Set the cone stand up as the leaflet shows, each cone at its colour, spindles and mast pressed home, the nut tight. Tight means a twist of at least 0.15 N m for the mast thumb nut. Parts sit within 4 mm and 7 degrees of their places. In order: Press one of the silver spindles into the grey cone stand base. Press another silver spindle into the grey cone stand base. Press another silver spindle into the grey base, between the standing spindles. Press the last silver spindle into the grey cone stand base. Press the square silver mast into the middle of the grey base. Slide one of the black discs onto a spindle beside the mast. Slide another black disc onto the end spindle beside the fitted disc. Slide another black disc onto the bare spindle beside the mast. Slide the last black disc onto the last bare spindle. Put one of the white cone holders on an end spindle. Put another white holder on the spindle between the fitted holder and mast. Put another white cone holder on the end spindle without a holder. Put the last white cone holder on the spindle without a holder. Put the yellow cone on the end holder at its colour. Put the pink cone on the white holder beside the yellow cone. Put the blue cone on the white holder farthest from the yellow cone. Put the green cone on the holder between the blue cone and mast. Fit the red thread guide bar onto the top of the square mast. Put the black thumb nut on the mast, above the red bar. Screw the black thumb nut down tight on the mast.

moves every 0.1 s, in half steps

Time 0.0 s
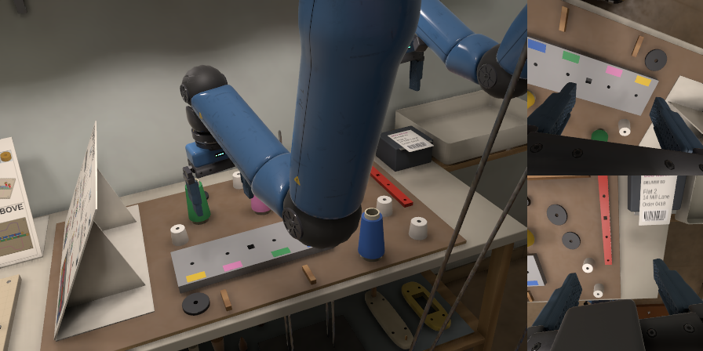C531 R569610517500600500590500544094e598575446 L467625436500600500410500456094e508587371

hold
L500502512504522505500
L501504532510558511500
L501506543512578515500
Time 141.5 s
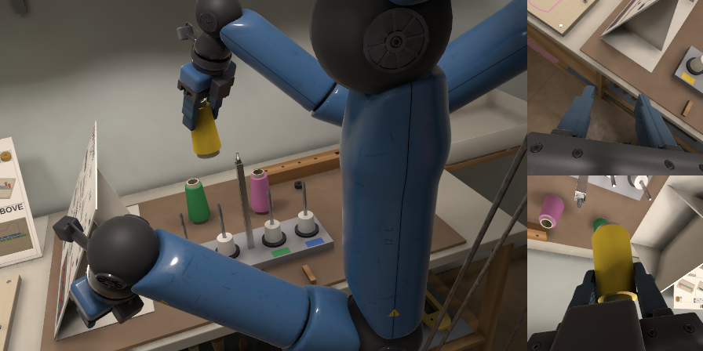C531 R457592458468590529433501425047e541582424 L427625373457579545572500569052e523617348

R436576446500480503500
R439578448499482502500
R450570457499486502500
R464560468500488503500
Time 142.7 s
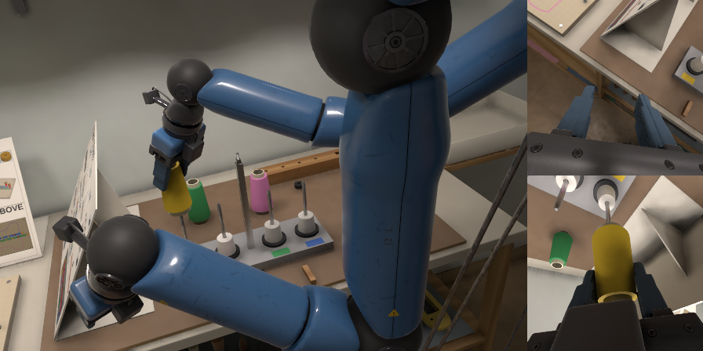C531 R441614445463590524446500416047e539581418 L427625373457579545572500569052e523617348

R503520500
R503528500
R500550500
R500572500
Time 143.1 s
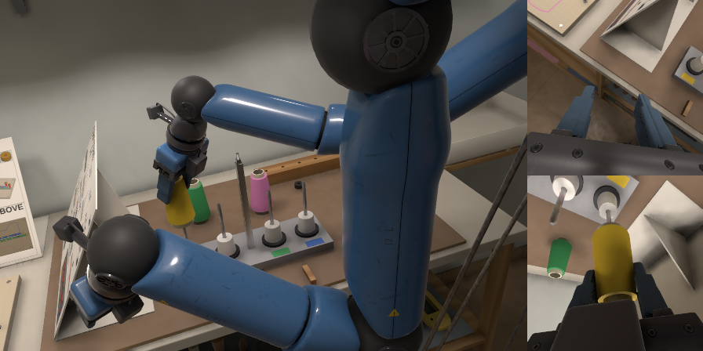C531 R441624445463590524446500416047e540583418 L427625373457579545572500569052e523617348

R500584500
R500584500
R501584498
R501580498499500502513
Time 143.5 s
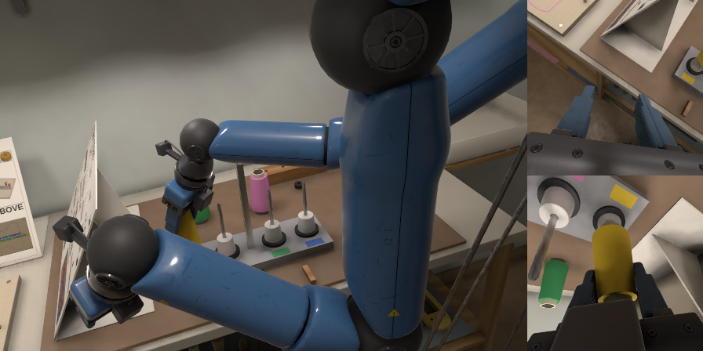C531 R441643445463590524446500416047e541584418 L427625373457579545572500569052e523617348

R501552498
R500520500
hold
hold
hold
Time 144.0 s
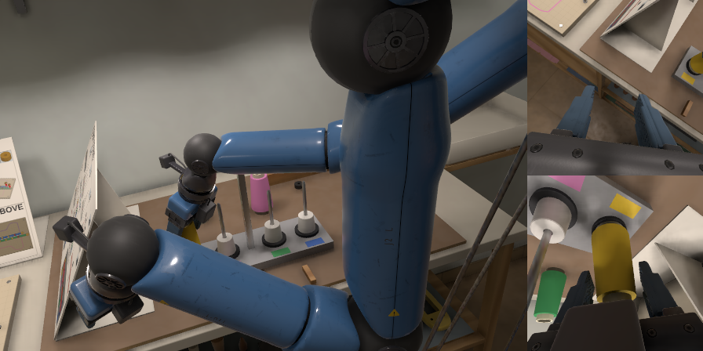C531 R441648445463590523446499416060e541583418 L427625373457579545572500569052e523617348

hold
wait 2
R505468504502502501500
R510436510
R513416518502506501500
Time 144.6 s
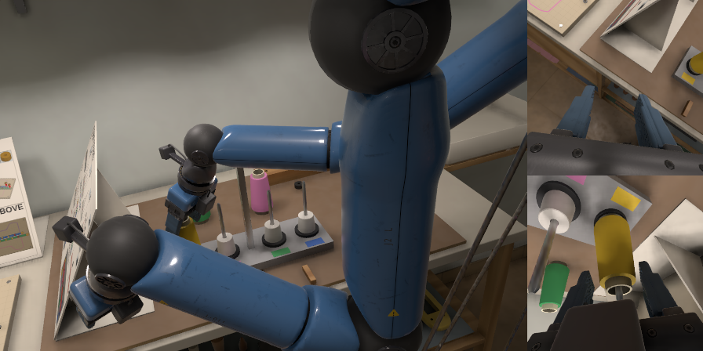C531 R442641446462589524446500416060e543586418 L427625373457579545572500569052e523617348

R520410529502508501500
R530416545503512503500
R540426558503518505510
R549442570503520505500
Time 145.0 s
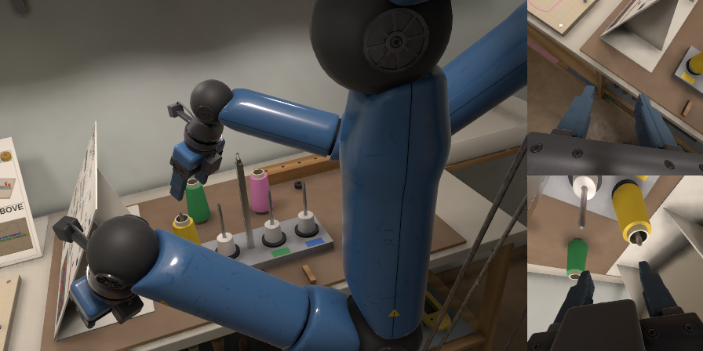C531 R448623455462588529438500422060e547589421 L427625373457579545572500569052e523617348

R552454578506522505500
R557472582506524505500
R560488585506526505500
R559510583506524505500
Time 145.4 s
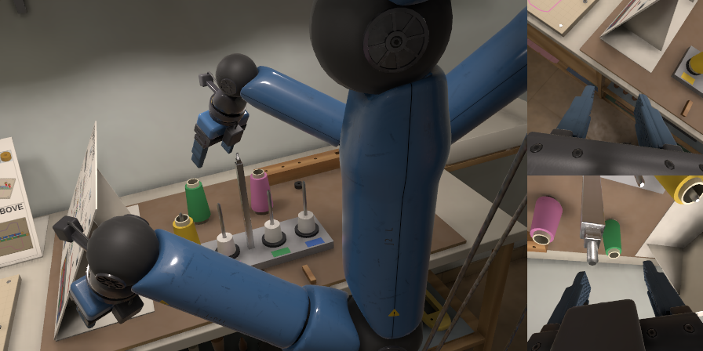C531 R461616473465585539425500434070e553593426 L427625373457579545572500569052e523617348

R554528577508522506500
R547550569507520503500
R545566562506520502500
R543572558507518503500
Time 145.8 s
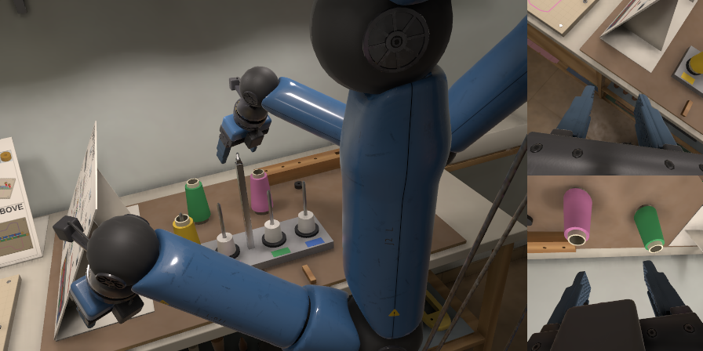C531 R472626489469582548416500446070e561598429 L427625373457579545572500569052e523617348

R540570556507516503500
R535560549505514504500
R528546538503510503500
R518526519503506500500
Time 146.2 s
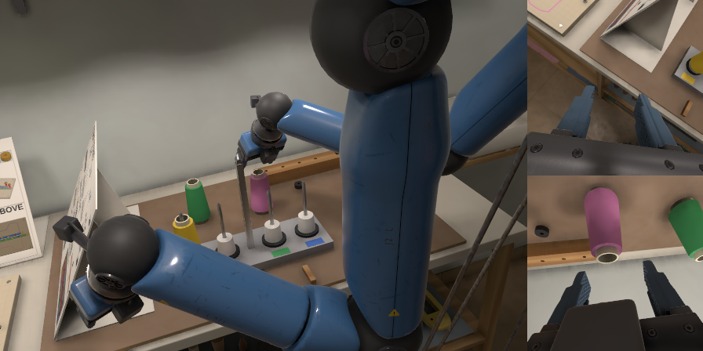C531 R479640500472579555410500455070e566601430 L427625373457579545572500569052e523617348

R506508505
hold
R498498499
R500500500
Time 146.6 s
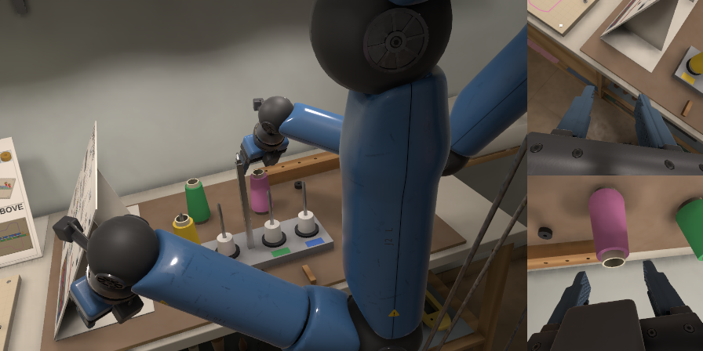C531 R480641500473579555410500456070e566602430 L427625373457579545572500569052e523617348

R499516502
R496532502
R497542500
R500548500
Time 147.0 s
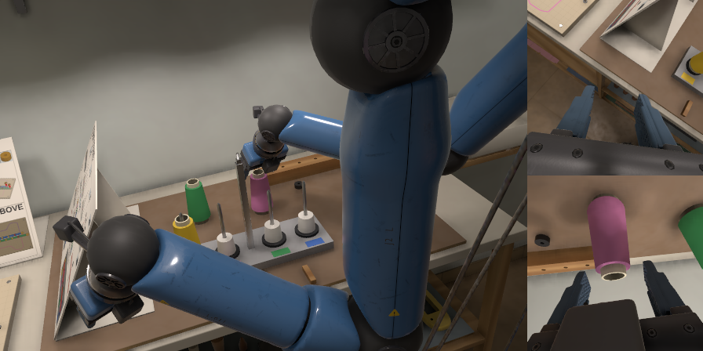C531 R480647501473579556410500456070e566601430 L427625373457579545572500569052e523617348

R500550500
R500546500499500502460
R501532498500500503460
R501516498502500501460
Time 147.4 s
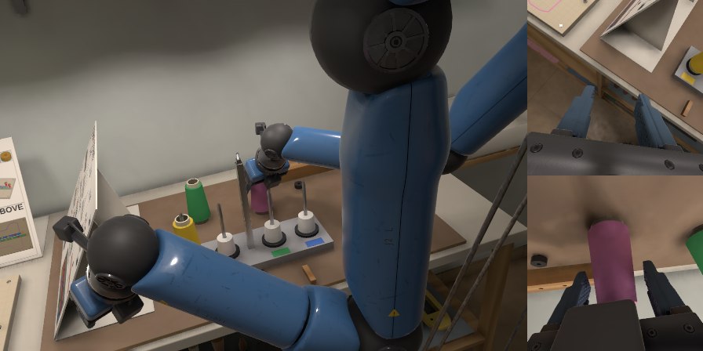C531 R480657501473579555410500457070e566601430 L427625373457579545572500569052e523617348

R500506500
R500500500500500500460
R500500500498500499460
R500500500498500499490
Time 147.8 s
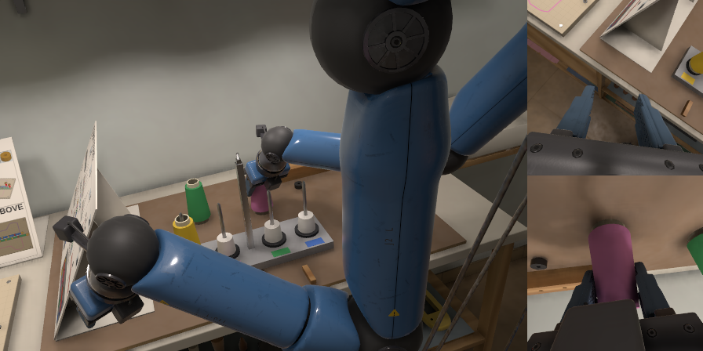C531 R480658501473579556410500457049e565601431 L427625373457579545572500569052e523617348

R501500498500500500490
R501500498500500500490
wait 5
R501502498
hold
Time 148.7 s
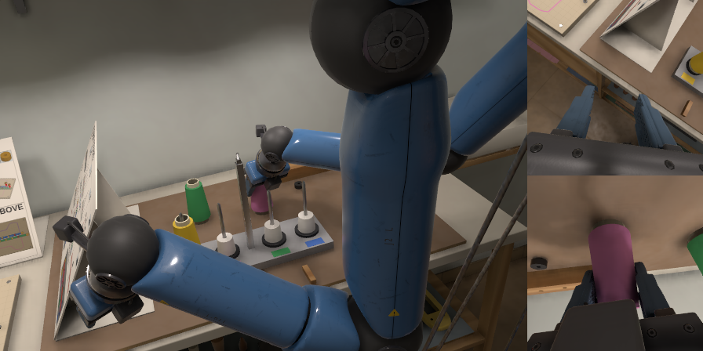C531 R480658501473579556410500457049e565601430 L427625373457579545572500569052e523617348

hold
R498468496
R498432490
R491408480500502500500
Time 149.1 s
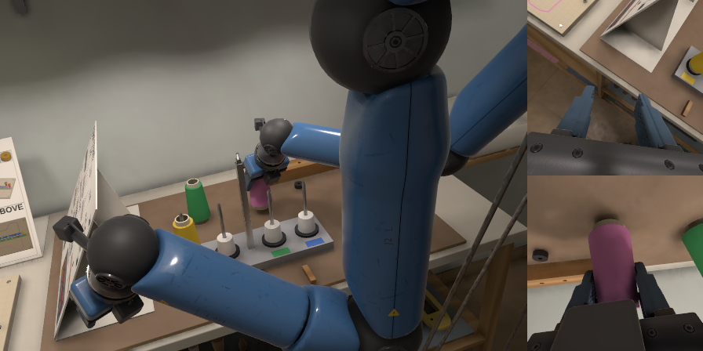C531 R479651500473579555410500456049e566602430 L427625374457579545572500569052e523617348

R485402465502504501500
R480400455502504501500
R481404451500504500500
R479404450500506500500
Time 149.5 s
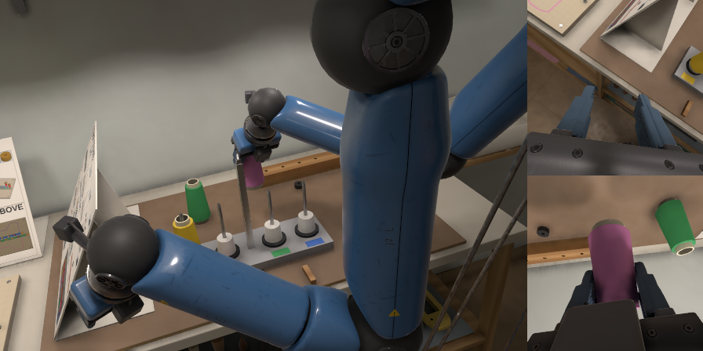C531 R476630490474579556409500459049e563601427 L427625373457579545572500569052e523617348

R477404448500506500500
R479404450500506500500
R479404450
R479402450500504500500
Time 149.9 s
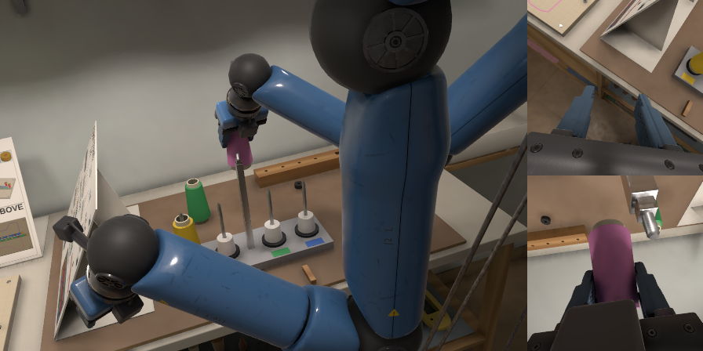C531 R471610479476579557407500462049e555596424 L427625373457579545572500569052e523617348

R479404450500506500500
R477410446500506500500
R477422446500506500500
R477452446
